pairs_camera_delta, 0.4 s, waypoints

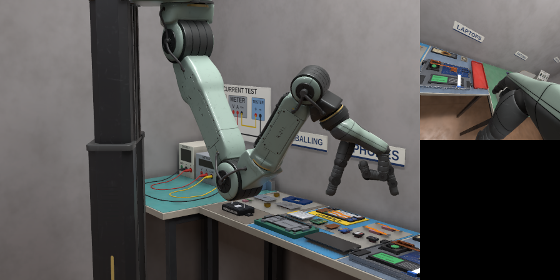R 337 108 1274, 1 99 16, 100 0 -3, 82, tips 19 -13 147, 19 125 148, 8 52 90, -13 49 80. Base. Camera 578, -1 -99 -16

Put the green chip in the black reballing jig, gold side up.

position x=+17 y=+4 z=+26 grip=-11 thumb thumb_x=+0 thumb_y=+6 thumb_z=+1 index index_x=+0 index_y=-13 index_z=+2 middle middle_x=+0 middle_y=+1 middle_z=+1 ring ring_x=+0 ring_y=+0 ring_z=+0 | base forward=+0 left=+0 turn_left=+0.0
